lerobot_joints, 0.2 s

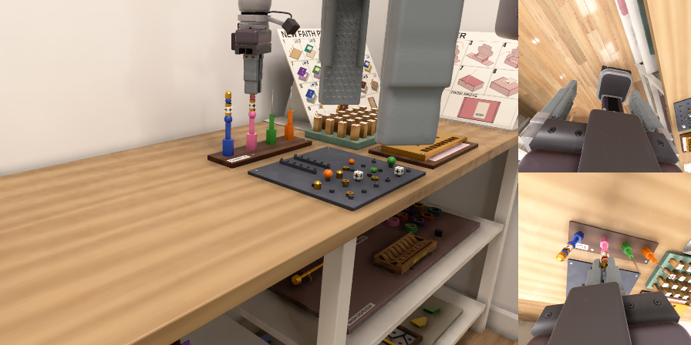R joints 44 60 18 57 0 45 -16, 433 -544 144, 0 1 -100, -47 -88 0, 12. L joints 1 21 35 84 0 39 -1, 470 198 254, 0 0 -100, 0 -100 0, 94. Torso joints 844. Base. Camera 576 457 303, -15 -93 -33, -99 15 3
{"right_j1.pos": 43.8, "right_j2.pos": 59.8, "right_j3.pos": 18.5, "right_j4.pos": 57.1, "right_j5.pos": 0.3, "right_j6.pos": 44.7, "right_j7.pos": -15.7, "right_grip.pos": 13, "left_j1.pos": 1.4, "left_j2.pos": 21.5, "left_j3.pos": 35.0, "left_j4.pos": 84.1, "left_j5.pos": 0.0, "left_j6.pos": 39.4, "left_j7.pos": -1.4, "left_grip.pos": 100, "t1.pos": 843.9, "forward.pos": 0.0, "left.pos": 0.0, "turn_left.pos": 0.0}

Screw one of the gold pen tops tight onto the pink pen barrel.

{"right_j1.pos": 43.7, "right_j2.pos": 59.1, "right_j3.pos": 18.5, "right_j4.pos": 57.6, "right_j5.pos": 0.0, "right_j6.pos": 44.8, "right_j7.pos": -15.5, "right_grip.pos": 0, "left_j1.pos": 1.3, "left_j2.pos": 20.9, "left_j3.pos": 34.9, "left_j4.pos": 84.2, "left_j5.pos": 0.0, "left_j6.pos": 40.1, "left_j7.pos": -1.3, "left_grip.pos": 100, "t1.pos": 839.0, "forward.pos": 0.0, "left.pos": 0.0, "turn_left.pos": 0.0}
